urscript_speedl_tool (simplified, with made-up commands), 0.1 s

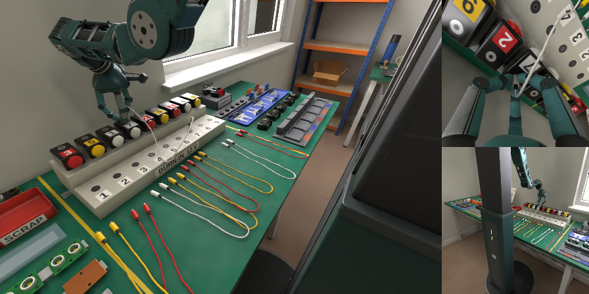R -313 300 582, 0 100 0, -34 0 -94, 7, tips 0 -12 151, 11 6 152, -9 5 151. Base. Camera 442, 1 58 82, 100 -2 0

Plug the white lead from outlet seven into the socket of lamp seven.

speedl(in_tool([0.000, 0.000, 0.000, 0.00, 0.00, 0.00]), a=5)
rq_move(243)
set_thumb([0.000, -0.014, 0.002])
set_index([0.000, 0.000, 0.000])
set_middle([0.000, 0.000, 0.000])
set_base([0.000, 0.000, 0.00])
